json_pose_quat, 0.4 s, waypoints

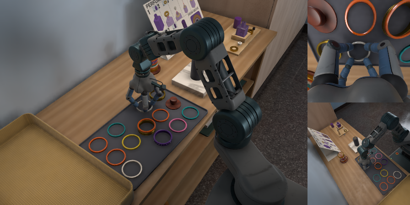R 602 -140 29, 1 0 -100, 72 70 0, 49, tips 0 -33 158, 34 0 158, 0 34 158, -34 0 158. Base. Camera 56 508 843, 44 -57 -69, -81 -59 -2
{"arm": {"position": [0.602, -0.140, 0.029], "rotation": [0.003, 0.389, 0.921, 0.001], "gripper": 0.049, "thumb": [0.000, -0.033, 0.158], "index": [0.034, 0.000, 0.158], "middle": [0.000, 0.034, 0.158], "ring": [-0.034, 0.000, 0.158]}, "base": [0.000, 0.000, 0.000]}

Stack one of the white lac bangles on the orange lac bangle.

{"arm": {"position": [0.601, -0.139, 0.042], "gripper": 0.034, "thumb": [0.000, -0.019, 0.153], "index": [0.014, 0.000, 0.150], "middle": [0.000, 0.013, 0.150], "ring": [-0.015, 0.000, 0.150]}}
